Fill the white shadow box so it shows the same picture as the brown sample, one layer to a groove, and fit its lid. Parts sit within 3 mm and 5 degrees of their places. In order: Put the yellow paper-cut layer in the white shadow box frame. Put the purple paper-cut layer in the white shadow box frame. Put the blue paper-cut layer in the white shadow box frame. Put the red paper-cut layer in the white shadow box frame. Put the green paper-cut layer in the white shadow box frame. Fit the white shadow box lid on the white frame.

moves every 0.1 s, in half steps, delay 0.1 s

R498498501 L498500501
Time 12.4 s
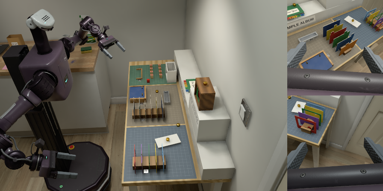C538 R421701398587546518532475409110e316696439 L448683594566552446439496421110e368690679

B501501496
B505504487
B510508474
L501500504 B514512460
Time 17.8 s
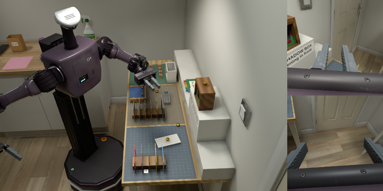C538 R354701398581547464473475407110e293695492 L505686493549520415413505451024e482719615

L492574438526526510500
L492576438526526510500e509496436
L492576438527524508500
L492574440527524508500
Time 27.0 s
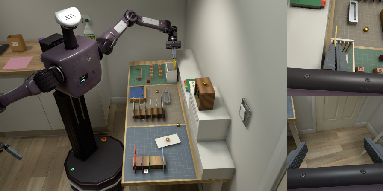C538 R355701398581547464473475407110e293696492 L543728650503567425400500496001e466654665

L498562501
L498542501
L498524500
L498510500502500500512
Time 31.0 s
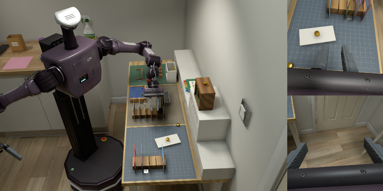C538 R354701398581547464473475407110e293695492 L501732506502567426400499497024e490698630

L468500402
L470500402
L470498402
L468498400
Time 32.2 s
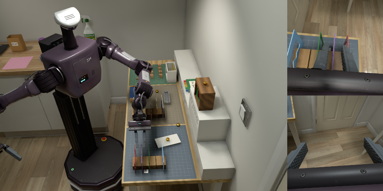C538 R354701397581547464473475407110e293696493 L483737447502567426400500497024e487701574

hold
hold
hold
L499514496
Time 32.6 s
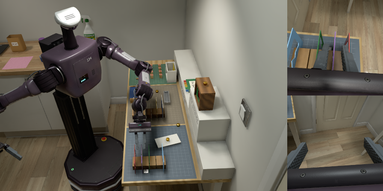C538 R354701398581546464473475407110e293696492 L483738447502567426400500497024e487701574

L500530492
L499536494
L500530500500500500476
L501520504
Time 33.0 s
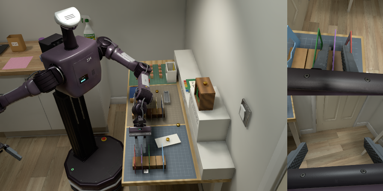C538 R354701398581547464473475407110e293696492 L483745446502567426400500498024e486703573

L501506504
hold
L500498502
hold
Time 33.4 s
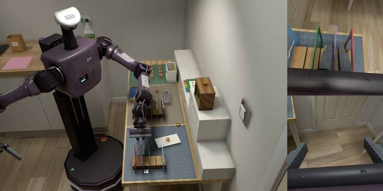C538 R354701398581546464473475407110e293696492 L483746446502567426400500498002e485704573

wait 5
L499498504
hold
hold
hold
L501480504
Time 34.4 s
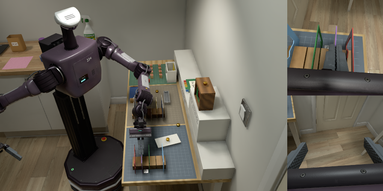C538 R354701398581547464473475407110e293696492 L483746446502567426400500498001e485704573

L501460504
L500438502
L500424502
L500408502
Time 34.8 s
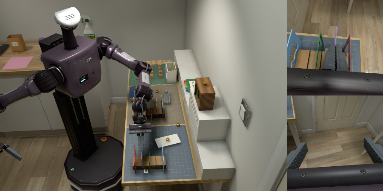C538 R354701398581546464473475407110e293696492 L484734446502567426400500498001e487699572

L500400508e506464485
L506404528e512468501
L512418554
L522448579
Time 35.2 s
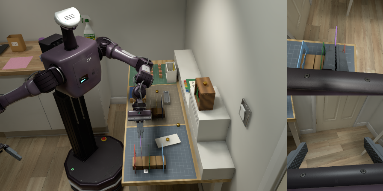C538 R354701398581546464473475407110e293696492 L485714451502567426400500497001e491692574

L526478597
L528496605
L528500607500500500500
L528502605
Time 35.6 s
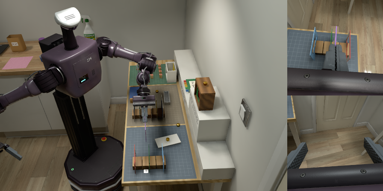C538 R355701398581546464473475407110e293696492 L491711473502567426400500497001e496694592

L528502605
L528502605
L528502605
L528502605
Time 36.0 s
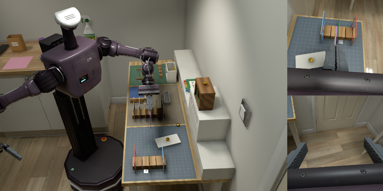C538 R354701398581546464473475407110e293696492 L498711496502567426400500497001e496695614

L526500605
L526500605
L528500605
L529500603
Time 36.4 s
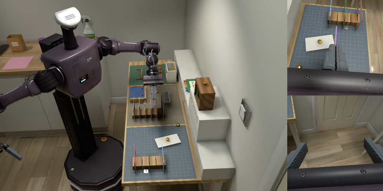C538 R354701398581546464473475407110e293696492 L504711518502567426400500497001e489692637

L529500603
L528500605
L528500605
L526500605
